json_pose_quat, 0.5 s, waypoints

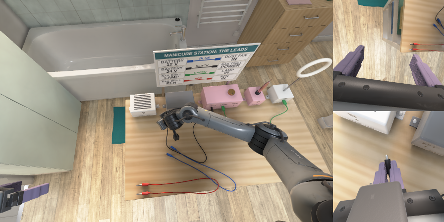R 503 -99 921, 38 13 -92, 30 -95 0, 11. L 328 376 1215, 16 -28 -95, -37 -91 20, 94. Base. Head -19 66. Camera 216 -20 1727, 38 -13 -91, -33 -94 0
{"right": {"position": [0.503, -0.099, 0.921], "rotation": [0.034, -0.967, -0.150, -0.202], "gripper": 0.011}, "left": {"position": [0.328, 0.376, 1.215], "rotation": [0.123, 0.971, -0.175, 0.105], "gripper": 0.094}, "base": [0.000, 0.000, 0.000], "head": [-0.334, 1.151]}

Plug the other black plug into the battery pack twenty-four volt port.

{"right": {"position": [0.472, -0.258, 0.903], "rotation": [-0.023, -0.973, 0.100, -0.205], "gripper": 0.000}}
